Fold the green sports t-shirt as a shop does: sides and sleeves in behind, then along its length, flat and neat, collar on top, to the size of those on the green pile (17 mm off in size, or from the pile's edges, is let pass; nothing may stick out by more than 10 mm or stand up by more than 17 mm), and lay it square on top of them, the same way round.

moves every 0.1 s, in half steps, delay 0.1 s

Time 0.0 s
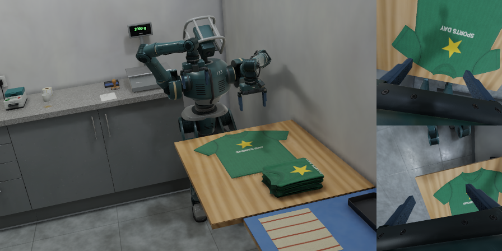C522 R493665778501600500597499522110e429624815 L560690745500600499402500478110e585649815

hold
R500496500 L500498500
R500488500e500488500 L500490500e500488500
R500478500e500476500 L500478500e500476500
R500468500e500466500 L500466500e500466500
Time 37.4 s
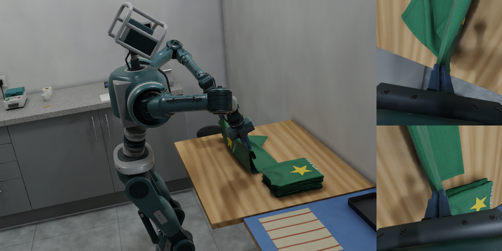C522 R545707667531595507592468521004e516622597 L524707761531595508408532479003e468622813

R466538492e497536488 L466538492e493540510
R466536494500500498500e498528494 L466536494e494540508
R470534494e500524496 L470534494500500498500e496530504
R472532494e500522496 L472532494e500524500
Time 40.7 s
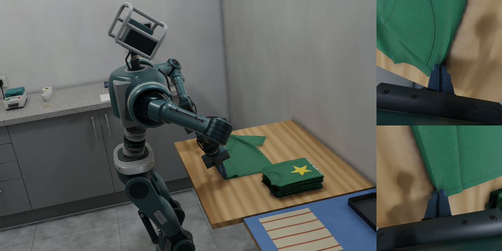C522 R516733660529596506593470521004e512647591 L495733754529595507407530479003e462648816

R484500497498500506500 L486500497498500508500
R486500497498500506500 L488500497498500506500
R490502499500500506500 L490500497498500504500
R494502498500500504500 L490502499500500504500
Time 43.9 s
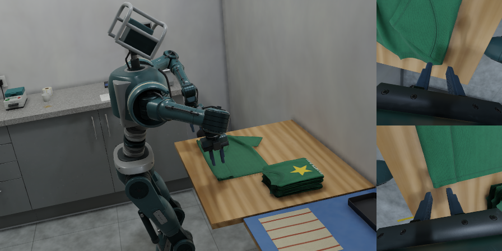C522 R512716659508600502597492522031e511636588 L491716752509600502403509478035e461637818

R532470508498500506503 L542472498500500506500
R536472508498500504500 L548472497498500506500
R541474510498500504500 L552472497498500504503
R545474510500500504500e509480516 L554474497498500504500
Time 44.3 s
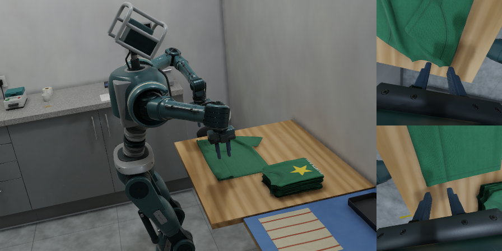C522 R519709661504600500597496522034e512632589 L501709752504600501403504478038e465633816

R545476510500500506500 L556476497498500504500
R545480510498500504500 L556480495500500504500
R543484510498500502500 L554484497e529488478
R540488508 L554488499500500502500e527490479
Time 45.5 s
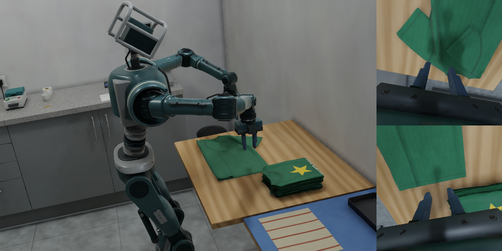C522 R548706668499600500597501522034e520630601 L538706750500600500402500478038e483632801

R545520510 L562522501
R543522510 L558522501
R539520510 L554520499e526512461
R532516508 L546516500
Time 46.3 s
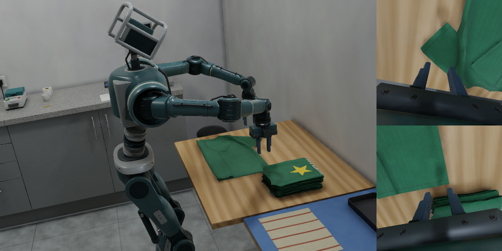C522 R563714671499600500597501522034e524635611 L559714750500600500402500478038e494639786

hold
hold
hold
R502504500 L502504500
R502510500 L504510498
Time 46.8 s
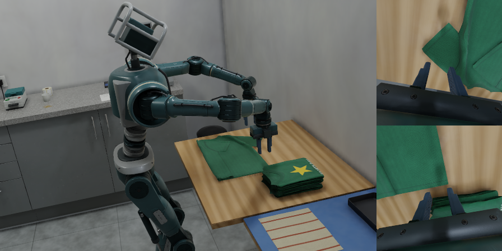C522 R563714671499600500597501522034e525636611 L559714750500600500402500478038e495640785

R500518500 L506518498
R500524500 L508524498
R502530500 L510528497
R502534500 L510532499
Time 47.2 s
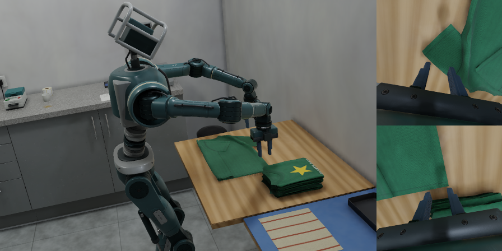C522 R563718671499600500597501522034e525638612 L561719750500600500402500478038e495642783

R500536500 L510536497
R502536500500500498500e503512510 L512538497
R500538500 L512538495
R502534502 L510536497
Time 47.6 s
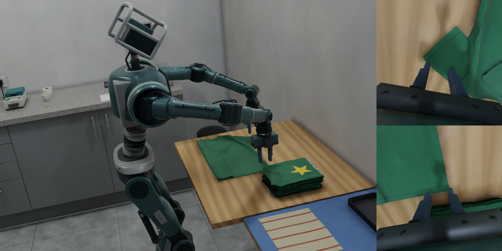C522 R564727671500600500597500522034e525641614 L563727749500600500403500478038e497647779

R502530500 L510530497
R500528500 L508526500
R500520500 L506518500
R500512500 L504512500
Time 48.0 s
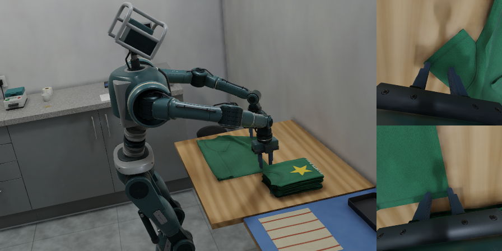C522 R564733671500600500598500522034e525645616 L565733749500600500403500478038e498653773

hold
R500502500
L500500500
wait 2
R498502500 L500502500
R496504500 L498506500
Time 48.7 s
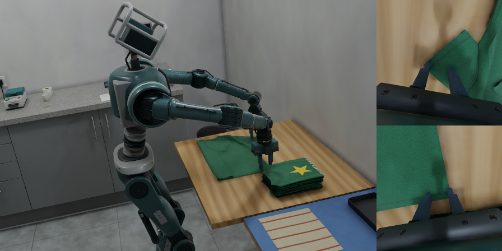C522 R564734671500600500597500522034e525646616 L565734749500600500403500478038e498653772

R498506498 L498508500
R500506498 L500506500
R500508500 L500506500
R500508500500500500495 L500508500500500500494
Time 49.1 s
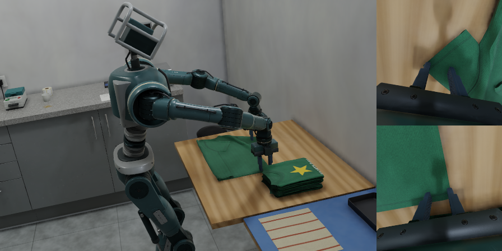C522 R564735671500600500598500522034e525646616 L565735749500600500403500478038e498654772

R498508500 L498508500
R496508500500500500492 L496508498500500502490
R496508498 L494510498
R496508498500500500496 L494508498500500502496
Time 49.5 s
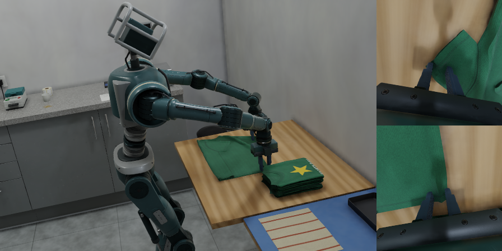C522 R563735671501600500598500522025e525646617 L565735749501600500403501478027e498654771

R494508498 L492508498
R494508498500500502496 L494508500500500500495
R494508498 L492508500
R494508498500500500495 L492508498500502502496
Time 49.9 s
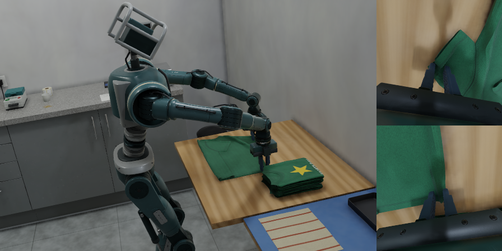C522 R562735671500600500597500522017e525646616 L564735748501600500403501478018e497654773

R492506498
R494508498498500502497 L494508498500500502495
R494508498 L492508498
R494506498500500500497 L492508500500500502497
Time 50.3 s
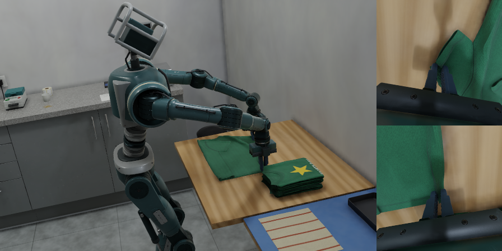C522 R562735671500600500598500522009e525646615 L563735748501600500402501478009e497654774

R494508496 L492508500
R494508498 L494508498
R494508498 L494508498
R494506496 L492508498
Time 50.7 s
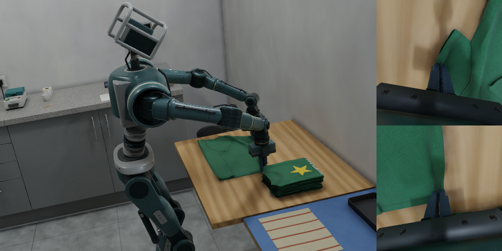C522 R561735671501600500597499522005e525646615 L562735748500600500402500478003e497654775

hold
R496508498
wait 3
R498502498 L498502500
R498498498500500504500 L496496500
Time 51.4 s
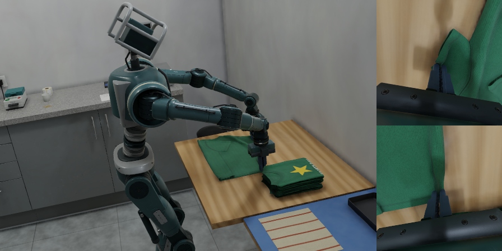C522 R560735671501600500597499522005e525646614 L562735748500600500402500478003e497653776

R498496500 L498492500
R500494500 L500488500
R500494500 L500484500
R500494500 L498480500
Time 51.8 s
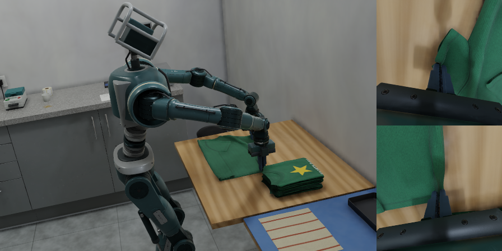C522 R560735670499600500598501522005e525646614 L561734748500600500402500478003e496653777

R498494500 L496478502
R498492500 L494476502
R498492500 L492474500
R498490500 L490472499
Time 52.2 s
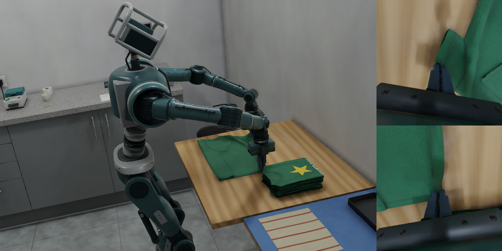C522 R560733670499600500597501522005e525645613 L560729748500600500402500478003e496650779

R498490500 L488470497
R496490500 L486470499
R494490498 L480470499
R494490498 L476468497e487474527
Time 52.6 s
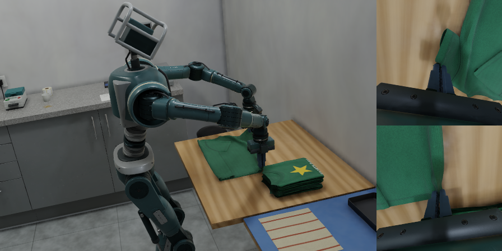C522 R559731670499600500597501522005e524644613 L558723748500600500402500478003e495646784

R494490496 L472470496e487472527
R492490496500500498500 L468472496500498498500
R490492499500502496500 L464474494
R490492499502500494500 L462476494500500496500
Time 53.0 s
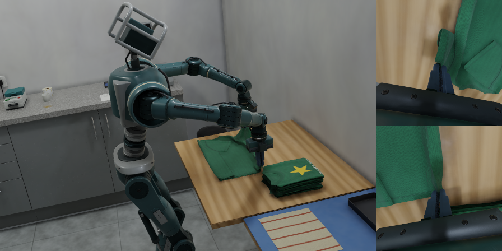C522 R557729670500600500598500522005e524642611 L551716747501600500403501478003e492641790

R490494497502500492500 L458482492502500492500
R490494497501500488500 L456484492503500490500
R488494499503500486500 L452488493501500490500
R486496497503500484500 L452492493501500488500
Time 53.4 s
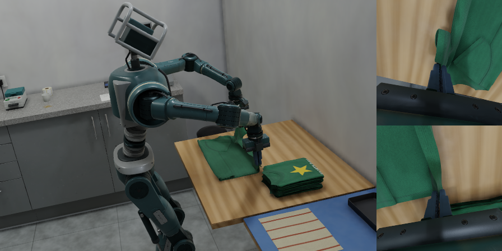C522 R555727669507600501597493522005e523640607 L542711746506600502403507478003e487637797

R486498497503500484500 L452496493503500486500e479486525
R486500497505500484500 L452502493505500486500e485486517
R486502499505500482500 L451506491505500484500
R488502497505500482500 L453510490503500484500
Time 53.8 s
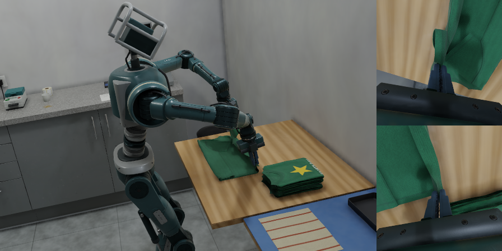C522 R552727669519598504596481521005e521640603 L532711744517598504404517478003e483634802

R488502497505500482500 L456514492503500486500
R488506497503500482500 L460518492503500486500
R490508499503500482500 L463522490503500486500
R492506498503500484500 L466526492503500486500
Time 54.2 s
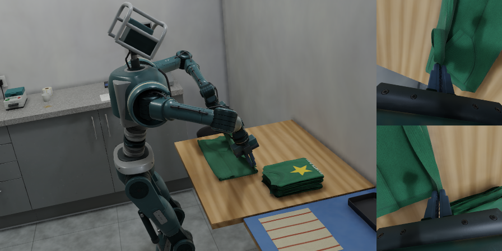C522 R549727668532594507592467521005e518641599 L522713742529595507407530479003e480636805

R492506498503500486500e496506494 L470524494503502488500
R492506498503500486500 L474526495501500490500
R494506500503500488500 L480528495501500490500
R496508498501500490500 L482528495503500490495
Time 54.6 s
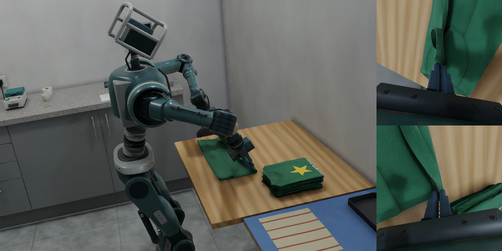C522 R547729668543590510587456520005e517643597 L515719741538592508410539479003e479641805

R496508498502500492500 L484526497502500492500
R496508500502500494500 L488526499502500496500
R496508500502500496500 L492524498502500496500
R498506498502500496500 L494522498
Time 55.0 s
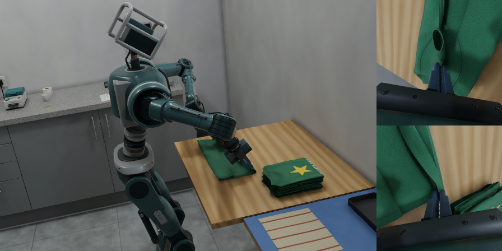C522 R547730667549587511584450519005e516646596 L512725740543590510413544480002e480647804

R500506498 L496520498500500498500e504510494
R500506500500500498500 L496518500500500498500
R500504500 L498514500
R500502500 L498512500
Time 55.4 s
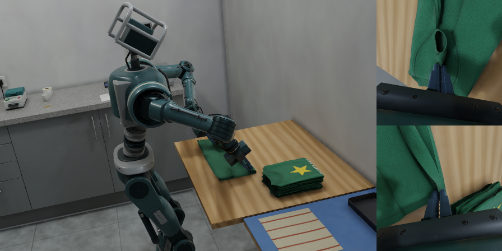C522 R546732667551585511583448519005e516648596 L511729740545589510414546480002e480650803

R500502500 L500508500
R500502500
L500502500
hold
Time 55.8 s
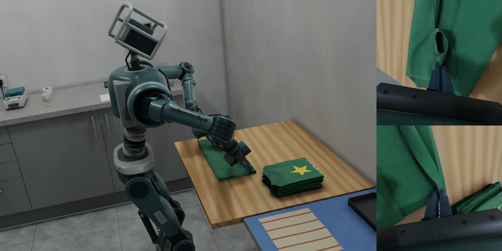C522 R546732667551585511583448519005e516648596 L511731740545589510414546480002e480651803

hold
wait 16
R498500500500500504504 L498500500500500502510
R496498500498500508500 L496498498498500506506
R496498498497500510508 L496496498498500508508
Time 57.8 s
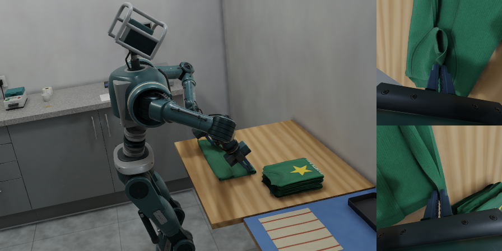C522 R546732667549586511584450519007e516648596 L510731740544589510413545480010e480651803

R496498498497500512500 L496498498499500510500
R494498498497500514507 L494498498497500510514
R494498498497500514500 L494496498497500512500
R494498498497500514505 L494496498499500512505
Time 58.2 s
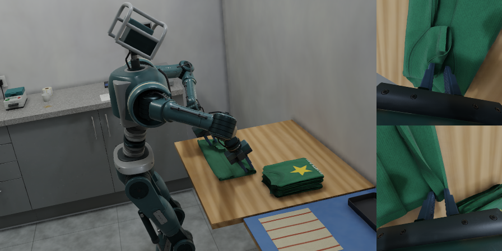C522 R545732667540591509589459520021e517645597 L509731739537592508410538479021e480649803

R494496500497500512500 L494498498499500510500
R494496500499500510500 L496500500498500508500
R496498500498500508500 L498500500498500506500
R498500498498500506500 L498498500498500504500
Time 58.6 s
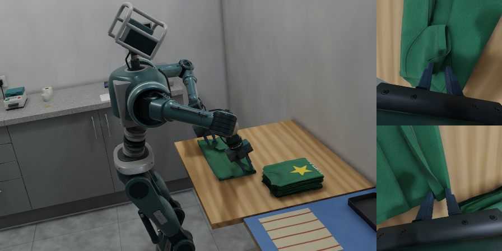C522 R543731667532595507592467521026e518643598 L508730739530595507407531479026e480648803

hold
R500500500500500502503 L498500500500500502503
R500500500500500500500
hold
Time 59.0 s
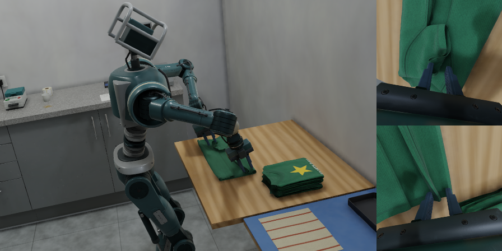C522 R543731667530595507593469521029e518643598 L508730739528596507407529479029e480647804

R500500500
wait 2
R500500500500500502500
R498500500 L496500500
R494500498498500504500 L494500498498500504500
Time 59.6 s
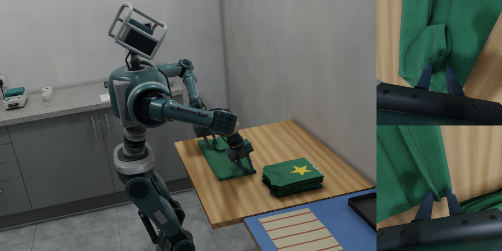C522 R543731667530595507593470521029e518643598 L507730739529596507407529479029e480647804

R492500498498500506500e504490506 L490500499498500506500
R490500499498500508500 L490500499498500506500
R488502497498500508500 L486502499498500506500
R488502497499500510500 L486500497498500508500
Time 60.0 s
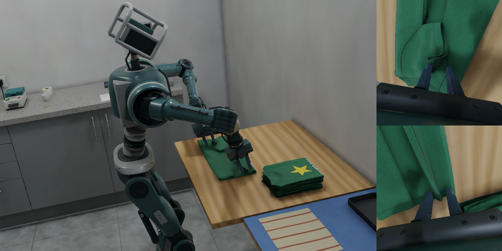C522 R541731666525597506594475521029e518641598 L505730739524597505405525479029e479647804

R488500497497500510500 L484500495499500510500
R486500497497500510500 L484500497499500510500
R486502497499500510500 L482502497496500508500
R486502497499500512500 L482500497496500508500
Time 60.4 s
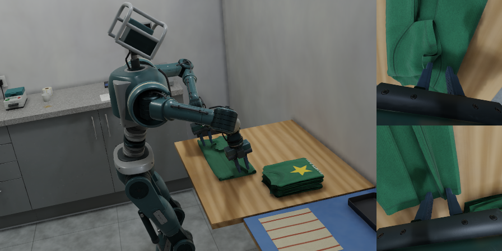C522 R538731666517598504596483522029e518641599 L501730738517598504404518478029e479647804

R486500497497500512500 L482500497499500510500e502494500
R488500497497500510500 L484500497499500510500e504492498
R488500497498500508500 L486502497498500508500
R488502497498500508500 L488500499498500506500
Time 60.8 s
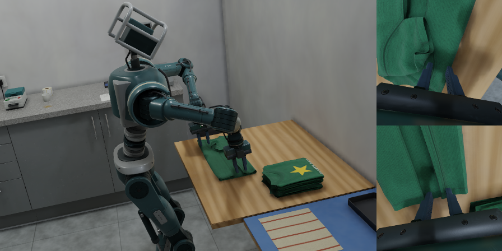C522 R535731665510600502597490522029e519640599 L498730737511599502403511478029e479646804

R490502499498500506500 L490500499498500506500
R494500498498500504500 L494500498
L496500500500500502500
R500500500500500502500
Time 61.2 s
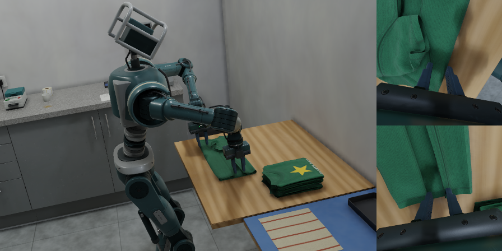C522 R534731664506600501597494522029e519640599 L496730737508600502403508478029e479646805

R500500500
hold
hold
L500498500
R498498500 L502494500500500500496
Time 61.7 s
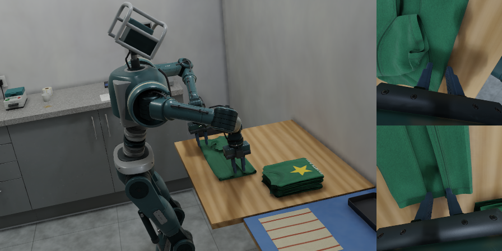C522 R534731664505600501597495522029e519640599 L496730737507600502403507478029e479646805

R498494500500500502500 L502488500498500502500
R498490498 L502484500
R498488498498500502500 L504482500500500502500
R496486500498500504500 L504482500500500504495
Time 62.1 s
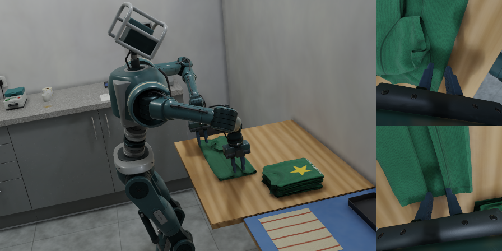C522 R533730664504600501597496522029e519639599 L496727737506600501403506478025e479644805

R498484500 L504486500
R498484498500500502500 L506492500498500504497
R498484498500500504500 L510496501498500504500
R496482500 L516498503498500504496
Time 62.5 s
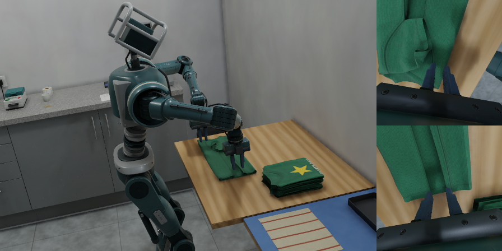C522 R532726664502600500598498522029e518638598 L497725737503600500402503478017e479643805

R498482500498500502500 L524500505498500506500
R498484500498500500503 L530500504498500508497
R500484502 L534500504498500508500
R502482500 L538500504498500508500
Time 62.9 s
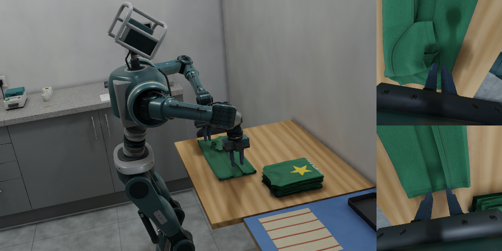C522 R532722664501600500598500522032e518636598 L504725738497600499403497478010e480642804

R506480500 L538502506498500506500
R508480502 L536502506500500506500
R508478504 L530500504500500506500
R508476502 L526500505498500504503
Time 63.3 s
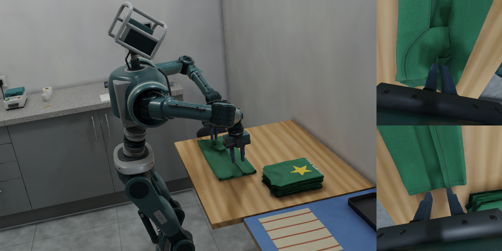C522 R533718664501600500598500522032e518635597 L511725739493600498403493478010e482642802

R510476501 L520504505498500504503
R510478501 L516506503500500502496
R510480501 L514510501500500502500e509500489
R510480501500500502503 L514514501
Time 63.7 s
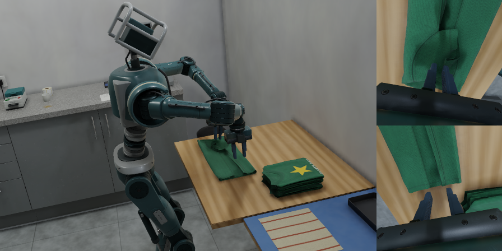C522 R535713665500600500598500522032e518632597 L515726740490599498403490478009e483643801

R510482501e502484506 L512516503500500502500
R508486504500500500500e502484506 L508518504
R504492502e500494500 L506514502498500502500
R502494500 L504508500
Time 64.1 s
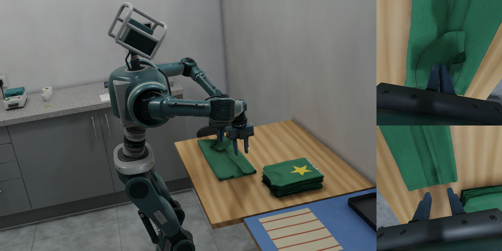C522 R537710665500600500598500522035e518630597 L518729740488599497403488478005e485644799

L502504500
hold
hold
hold
hold
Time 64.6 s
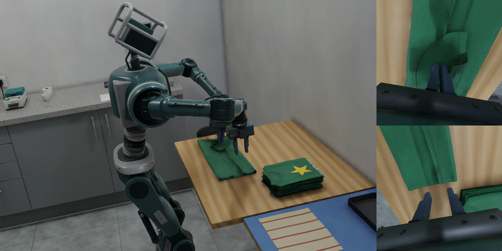C522 R537709665500600500598500522035e518630597 L518730740488599497403488478005e485645799

L500502500
L500506500
L500508500
L500506500
L500506500
